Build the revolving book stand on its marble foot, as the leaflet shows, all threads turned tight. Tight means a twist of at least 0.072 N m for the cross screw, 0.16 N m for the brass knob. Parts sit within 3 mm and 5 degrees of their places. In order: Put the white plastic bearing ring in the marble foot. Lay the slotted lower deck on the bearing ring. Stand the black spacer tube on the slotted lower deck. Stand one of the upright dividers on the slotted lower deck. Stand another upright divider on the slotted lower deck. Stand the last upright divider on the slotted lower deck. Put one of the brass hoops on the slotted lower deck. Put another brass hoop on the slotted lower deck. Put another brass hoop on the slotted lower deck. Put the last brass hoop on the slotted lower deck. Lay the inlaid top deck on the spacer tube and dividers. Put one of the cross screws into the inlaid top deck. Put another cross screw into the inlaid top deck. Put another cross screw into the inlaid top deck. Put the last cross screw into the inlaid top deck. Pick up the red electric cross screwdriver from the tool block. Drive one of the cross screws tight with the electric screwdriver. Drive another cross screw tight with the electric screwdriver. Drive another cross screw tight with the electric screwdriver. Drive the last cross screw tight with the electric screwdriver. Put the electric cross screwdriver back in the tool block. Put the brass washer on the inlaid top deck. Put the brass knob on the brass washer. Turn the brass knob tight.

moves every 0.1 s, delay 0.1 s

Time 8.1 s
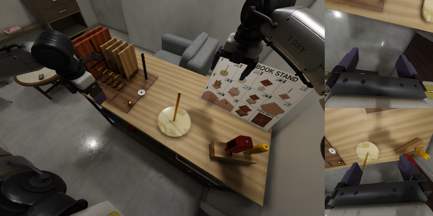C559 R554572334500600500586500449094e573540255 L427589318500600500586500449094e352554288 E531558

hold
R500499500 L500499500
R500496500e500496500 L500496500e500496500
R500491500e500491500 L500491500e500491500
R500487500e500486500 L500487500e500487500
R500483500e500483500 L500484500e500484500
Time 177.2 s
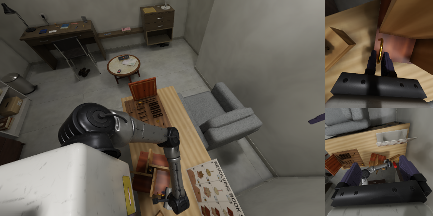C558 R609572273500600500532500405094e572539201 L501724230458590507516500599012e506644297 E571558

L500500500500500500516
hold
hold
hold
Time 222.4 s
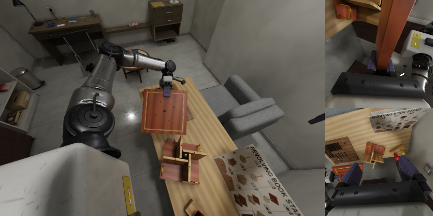C558 R609574275500600500533500406094e573542203 L508638350494535407497406465016e442587373 E571558

L529508445483504502500
L529510446483503502500
L529513447485503502500e536530491
L529517447487503502500e536534487
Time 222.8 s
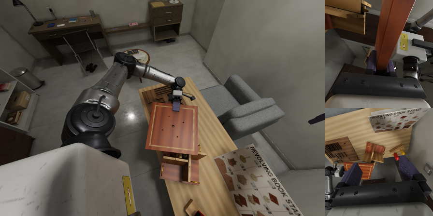C558 R609574275500600500533500406094e573542203 L520642327489513402498401487016e456599370 E571558

L529521450490502502500e530545480
L527525453491501502500e523553473
L521527462492501501500e518550471
L515527473e513543473
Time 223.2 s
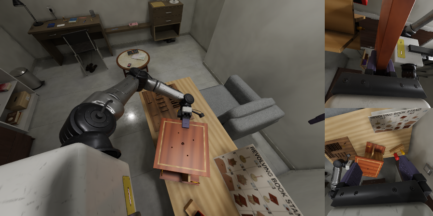C558 R608577269500600500532500405094e572544197 L532655301485502401500400498016e467621355 E571558

L509523484496500501500e507532478
L504517492
L501508497
hold
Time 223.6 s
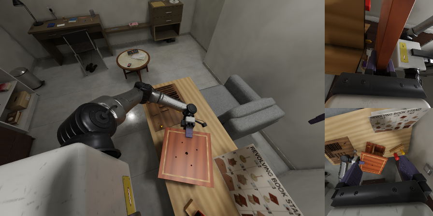C558 R609574275500600500533500406094e573541203 L535662301486500401500400500016e469627354 E571558

hold
L500498500496500501500
hold
hold
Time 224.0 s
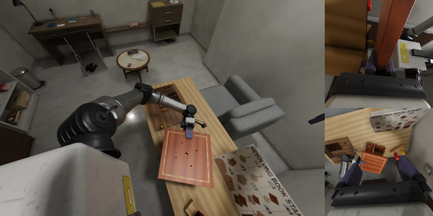C558 R609574275500600500533500406094e573541203 L535663301486499401500400501016e469627354 E571558

hold
L501498500497500501500
hold
L501501500
L501503500
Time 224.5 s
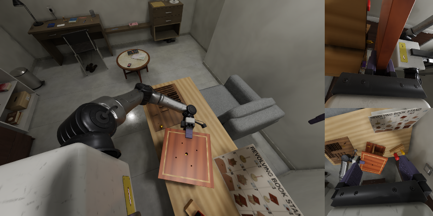C558 R609574275500600500533500406094e573541203 L536663301486498401501400502016e469628354 E571558

L500504500
L500504500
L501504500
L501504500
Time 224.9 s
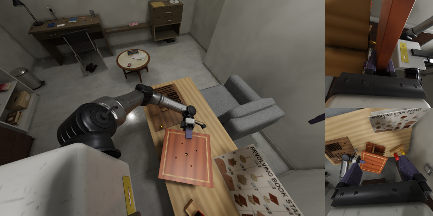C558 R609574275500600500533500406094e573541203 L536665301486498401501400502016e470629353 E571558

L501504500
L500504500
L500504499
L500504500
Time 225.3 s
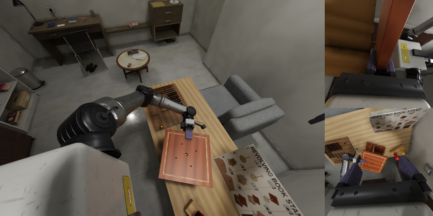C558 R609574275500600500533500406094e573541203 L536668301486498401501400502016e471630351 E571558

L500504500
L500502500
hold
hold
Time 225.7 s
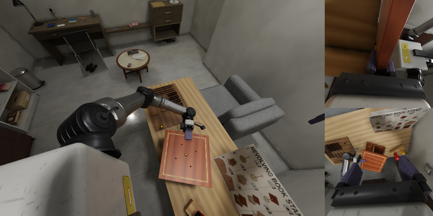C558 R609574275500600500533500406094e573541203 L536670301486498401501400502016e471631351 E571558

hold
hold
hold
L501498500
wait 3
L501499500499500500500
L501501501
L500501501499499501500
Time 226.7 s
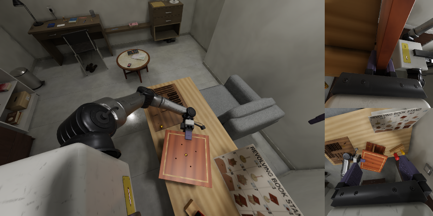C558 R609574275500600500533500406094e573541203 L536670301485499401500400501016e472631351 E571558

L500500500
hold
L501498500498500500500
L501499500500500499512
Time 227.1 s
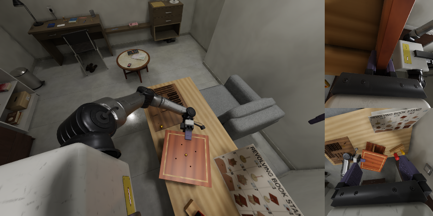C558 R609574275500600500533500406094e573541203 L536670301486500401501400500016e472631351 E571558

L501499500500500500500
hold
hold
hold
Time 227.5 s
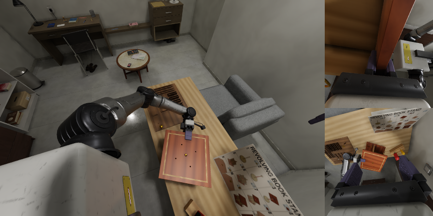C558 R609574275500600500533500406094e573541203 L536670301485501401500400499016e472630351 E571558

hold
hold
hold
L499501500
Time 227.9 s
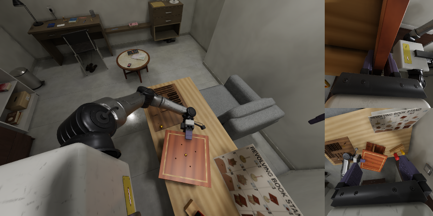C558 R609574275500600500533500406094e573542203 L536670301486500401500400500028e472630351 E571558

hold
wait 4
L500501500
hold
hold
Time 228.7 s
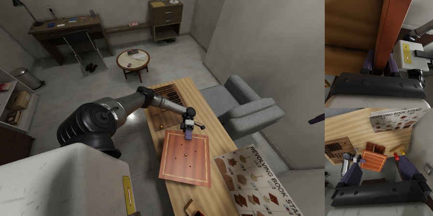C558 R609574275500600500533500406094e573542203 L536671301486500401501400500028e472631351 E571558

hold
L501499512
L503499526
L505498537501499499500
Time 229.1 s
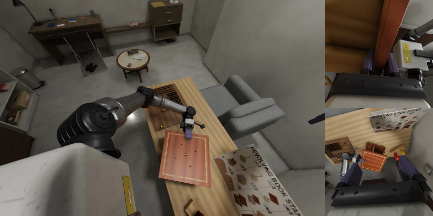C558 R609574275500600500533500406094e573541203 L537670307486500401501400500028e472630351 E571558

L506496540502498498500
L507489544505493493500e497483514
L508479547509487488500
L508468546512484485500
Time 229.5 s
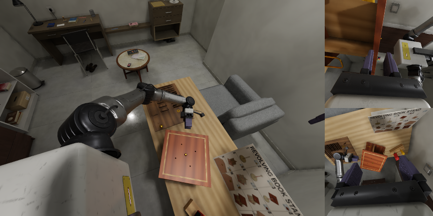C558 R609574275500600500533500406094e573542203 L540665325497509400491401491028e470623357 E571558

L508461541514484484500
L508456536515484484500
L508452532516484484500
L507449528517485484500e467458519
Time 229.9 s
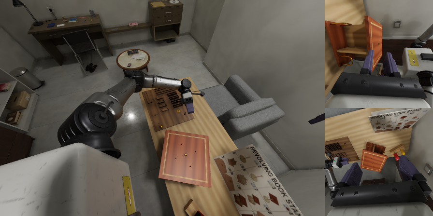C558 R609574275500600500533500406094e573541203 L543647342525529408473410465028e456609366 E571558

L508447525518486485500
L508446523519486486500
L507446522520487487500
L507446523520488488500
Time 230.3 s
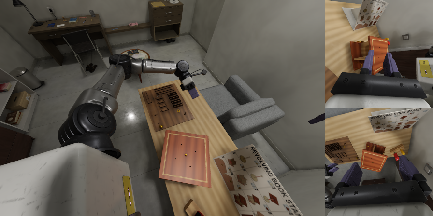C558 R609574275500600500533500406094e573541203 L546624352550545426466432435028e443591372 E571558

L507445523519489489500
L507447522519490490500
L507449522518491491500
L506455521516492493500
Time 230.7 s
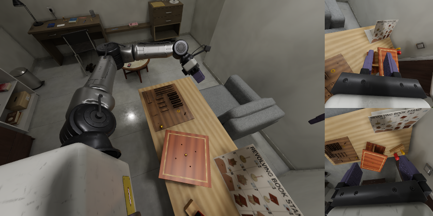C558 R609574275500600500533500406094e573541203 L549600362568554450469459414028e437581373 E571558

L504464519513494495500
L503474515509496497500
L502483510506497498500
L501492505
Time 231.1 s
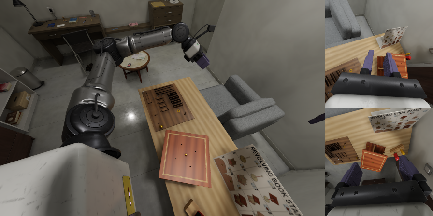C558 R609574275500600500533500406094e573541203 L551588368573557464474474407028e438578373 E571558

hold
hold
hold
B504500500
B514500500
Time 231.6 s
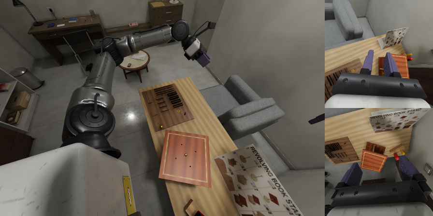C558 R609574275500600500533500406094e573541203 L551587369574557464474475407028e438578373 E571558

B522500500
B521500500
B511500500
hold
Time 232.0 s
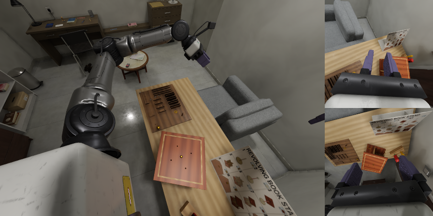C558 R614574275500600500533500406094e578541203 L555587369574557464474475407028e442578373 E571558

hold
hold
hold
hold
